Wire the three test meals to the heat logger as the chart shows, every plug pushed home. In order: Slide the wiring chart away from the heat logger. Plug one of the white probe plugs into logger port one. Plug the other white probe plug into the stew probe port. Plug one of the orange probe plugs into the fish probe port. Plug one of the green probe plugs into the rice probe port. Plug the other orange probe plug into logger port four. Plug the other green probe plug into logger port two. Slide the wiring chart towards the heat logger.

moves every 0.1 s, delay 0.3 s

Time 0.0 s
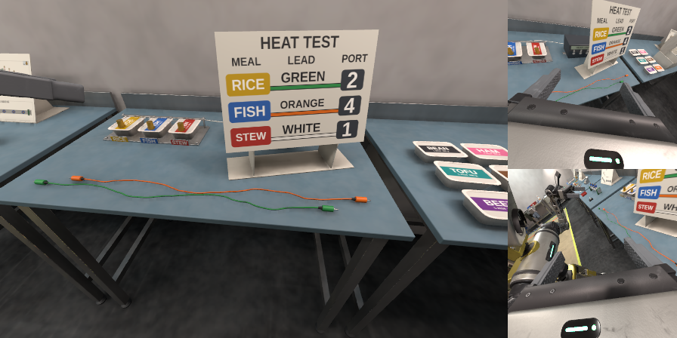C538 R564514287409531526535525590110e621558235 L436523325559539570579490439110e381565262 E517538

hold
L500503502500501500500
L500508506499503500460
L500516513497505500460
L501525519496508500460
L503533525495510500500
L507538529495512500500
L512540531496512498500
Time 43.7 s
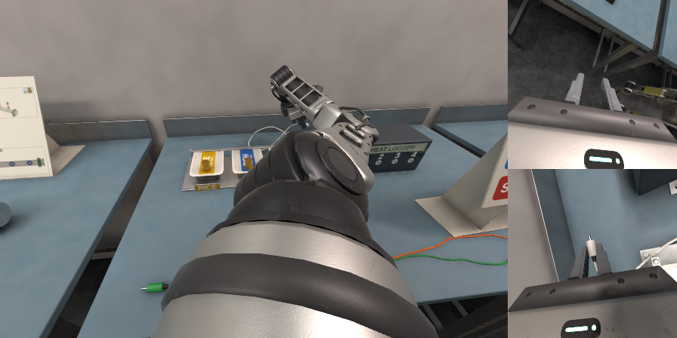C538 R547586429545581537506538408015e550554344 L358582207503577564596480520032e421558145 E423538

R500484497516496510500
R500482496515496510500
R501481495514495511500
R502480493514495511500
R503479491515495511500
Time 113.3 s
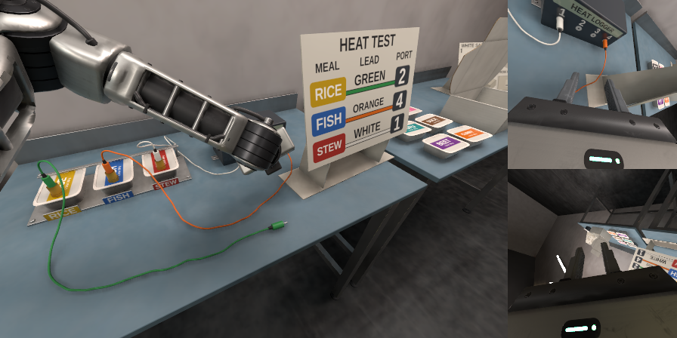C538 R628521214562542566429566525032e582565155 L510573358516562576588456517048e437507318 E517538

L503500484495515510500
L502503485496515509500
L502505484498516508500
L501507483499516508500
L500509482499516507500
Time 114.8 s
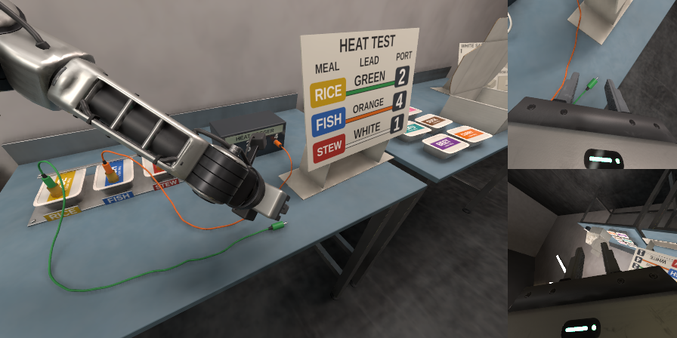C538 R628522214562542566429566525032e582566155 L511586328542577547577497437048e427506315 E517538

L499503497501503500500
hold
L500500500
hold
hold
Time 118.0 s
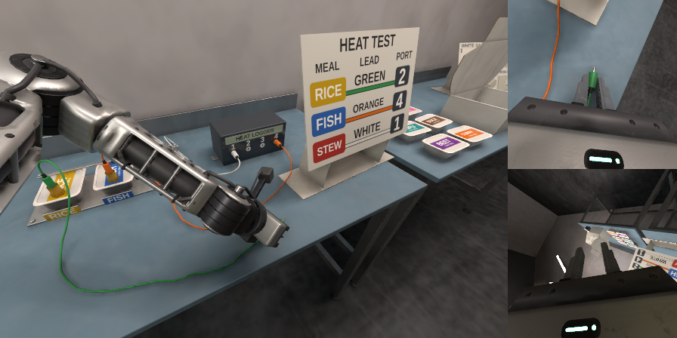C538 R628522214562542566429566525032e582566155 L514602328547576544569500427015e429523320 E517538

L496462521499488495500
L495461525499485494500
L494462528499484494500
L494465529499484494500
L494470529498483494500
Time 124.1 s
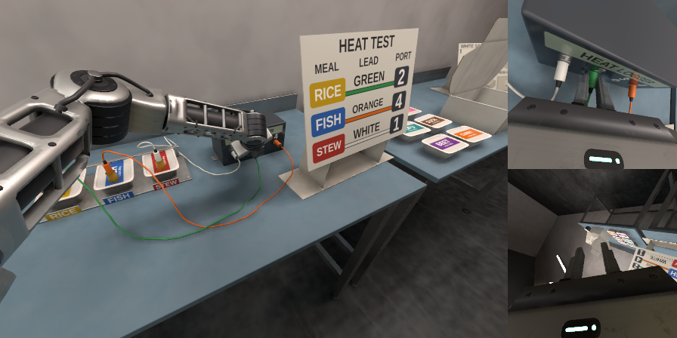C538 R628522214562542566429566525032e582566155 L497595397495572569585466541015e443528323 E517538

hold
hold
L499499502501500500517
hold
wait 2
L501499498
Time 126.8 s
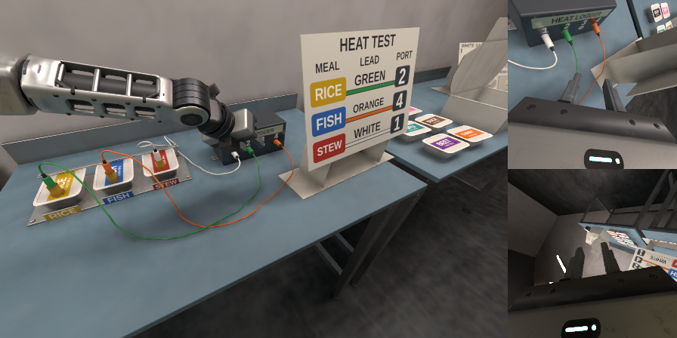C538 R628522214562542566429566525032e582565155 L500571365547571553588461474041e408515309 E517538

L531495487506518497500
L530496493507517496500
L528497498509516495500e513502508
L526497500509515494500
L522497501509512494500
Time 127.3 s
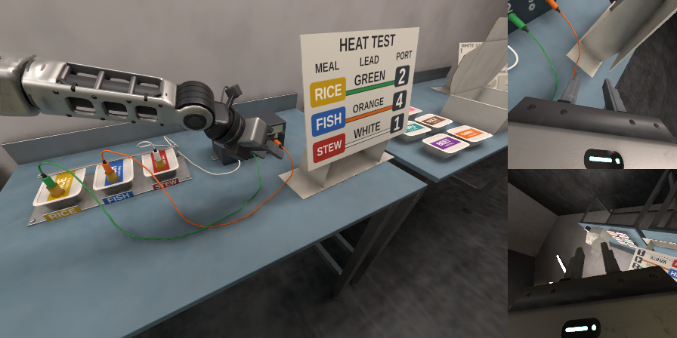C538 R628522214562542566429566525032e582565155 L513569352565567535571463440041e410516311 E517538

L516499501507509496500
L511499501505507497500
L506500501
L502500500501501499500
L500500500
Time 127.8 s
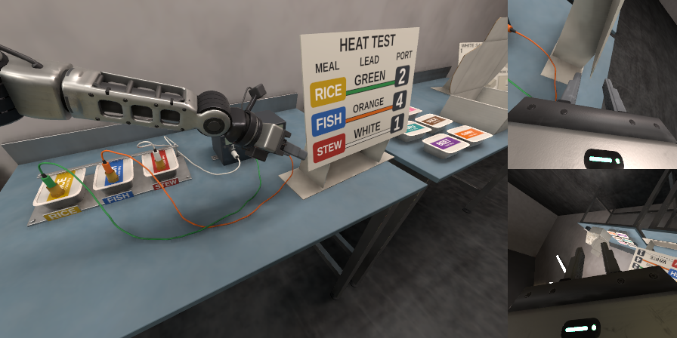C538 R628521214562542566429566525032e582565155 L526568352579556527550468420041e417518315 E517538

hold
hold
L502502501
L506504502500500500492
L512508504
L517511505500500500493
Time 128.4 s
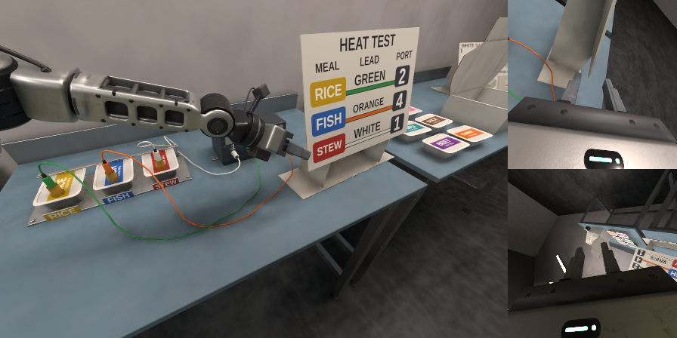C538 R628522214562542566429566525032e582565155 L527568352580554526547469417041e417519315 E517538

L519512506
L518512506
L513509505
L508506503
hold
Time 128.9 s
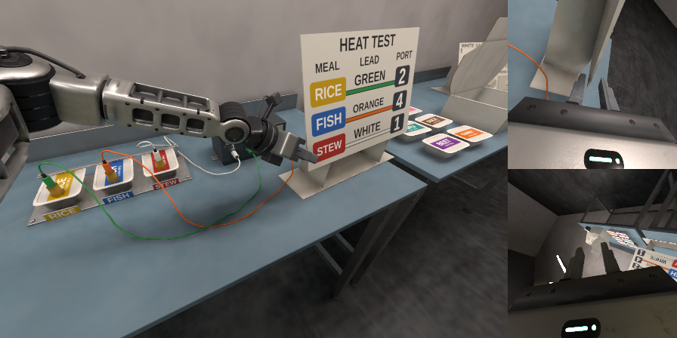C538 R628522214562542566429566525032e582565155 L535573354580554526547469417025e425521318 E517538

L501500500
hold
L500500500500501500475
hold
L500500501500500500500
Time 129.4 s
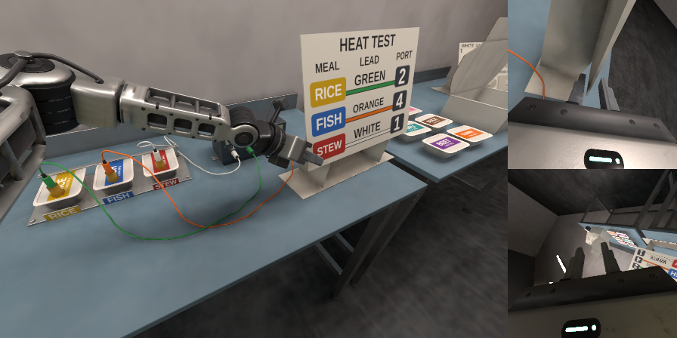C538 R628522214562542566429566525032e582565155 L538575355580554526547469417025e429523320 E517538

L500500500
hold
hold
L498500499500499500500
L495500498
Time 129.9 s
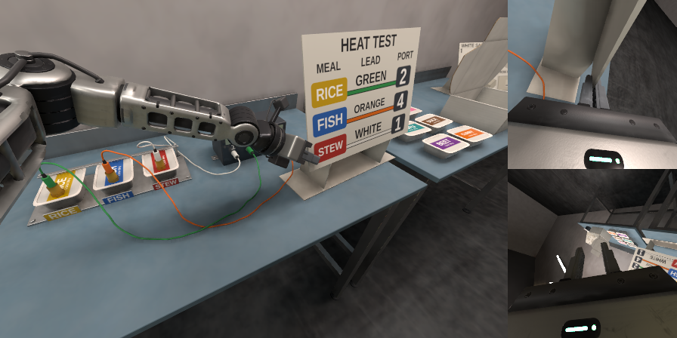C538 R628522214562542566429566525032e582565155 L538575356580554525547469417003e429523320 E517538

L489500497500497500500
L485500496500496500500
L480500494500494500500
L476500493500493500500
L474500493500493500500
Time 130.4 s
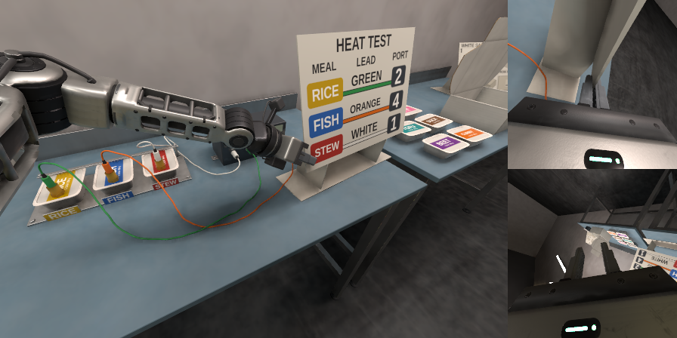C538 R628522214562542566429566525032e582565155 L535575355579554528550469419003e427523319 E517538

L475500493500493500500
L479500494500494500500
L483500495500495500500
L488500496500497500500
L492500498500498500529
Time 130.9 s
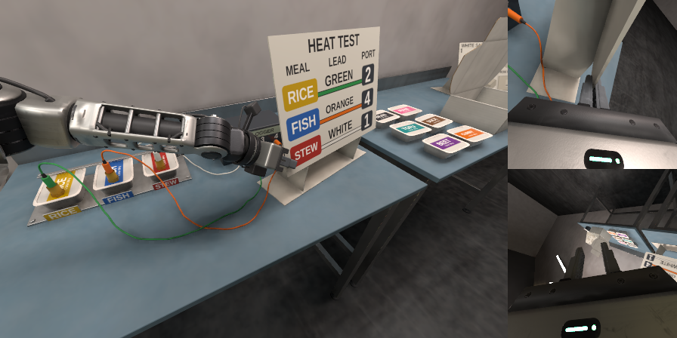C538 R628522214562542566429566525032e582565155 L522575351575554538560469426003e413529315 E517538

hold
hold
hold
hold
hold
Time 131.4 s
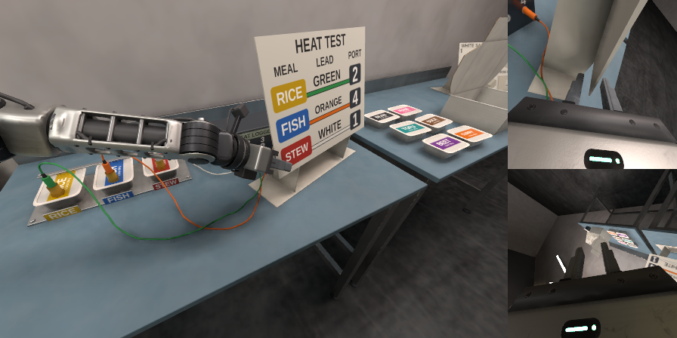C538 R628521214562542566429566525032e582565155 L517575350573554542563469429032e408531312 E517538

L497498498
L494496496
L489492494
L484488492
L478485489501498502500
L474485489501497504503
L473489490501496507500
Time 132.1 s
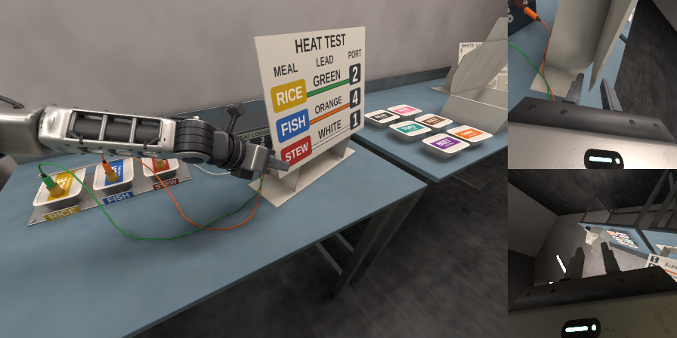C538 R628522214562542566429566525032e582565155 L515573348573554541563469429032e405530310 E517538

L474495491500495510532
L478504492498496512500
L484513495496498513500
L493520497496501512500
L499524497497504510500
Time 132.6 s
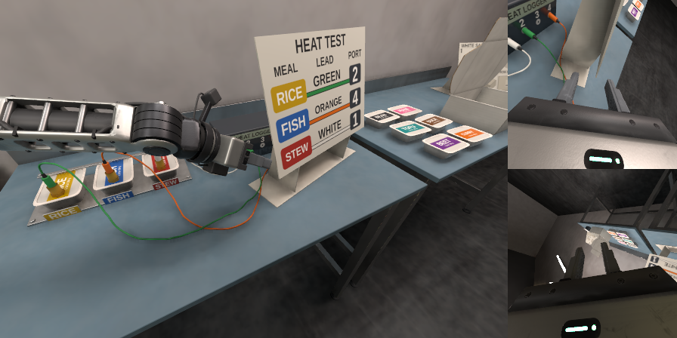C538 R628521214562542566429566525032e582565155 L502567343565560547570477432064e396526302 E517538

L501524494498505508500
L503520492500505506500
L503515491501503504500
L503510491501501503500
L502505494e503497503
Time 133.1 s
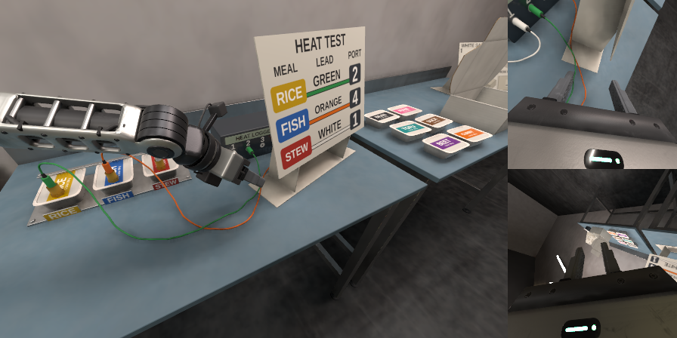C538 R628522214562542566429566525032e582565155 L498577340553574541571487431066e398524304 E517538

hold
hold
hold
hold
hold
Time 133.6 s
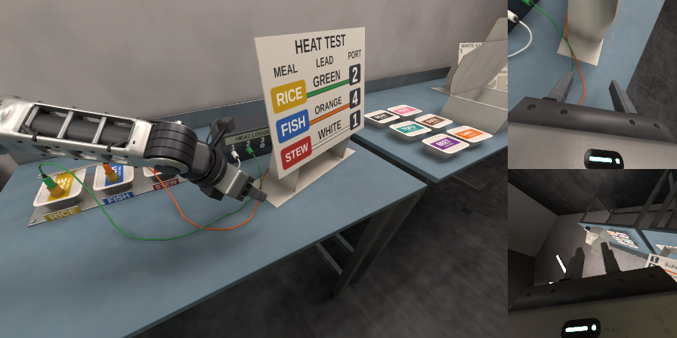C538 R628522214562542566429566525032e582566155 L499582336551576541570492429066e401525306 E517538

hold
hold
hold
hold
hold
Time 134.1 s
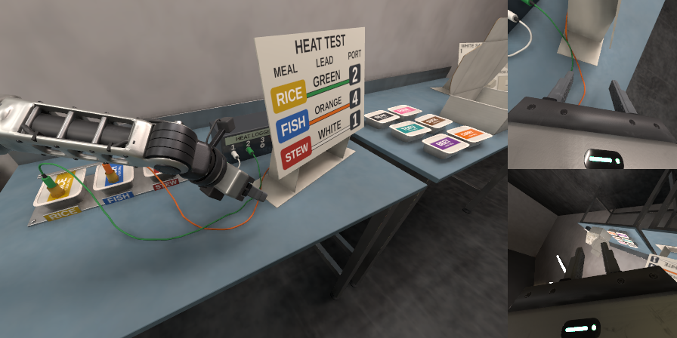C538 R628522214562542566429566525032e582566155 L499582336551576541570492429066e401525306 E517538

hold
hold
hold
hold
hold
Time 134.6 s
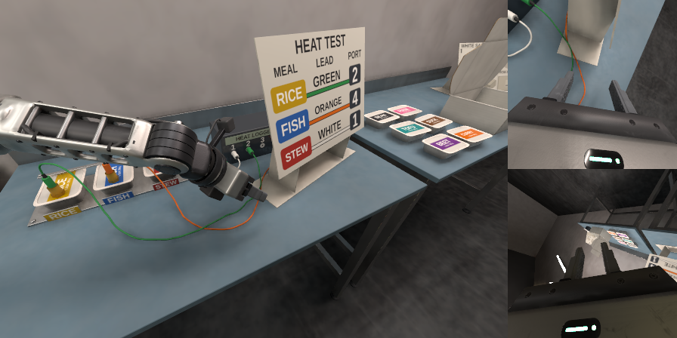C538 R628522214562542566429566525032e582566155 L499582337551576541570491429066e401525306 E517538

done
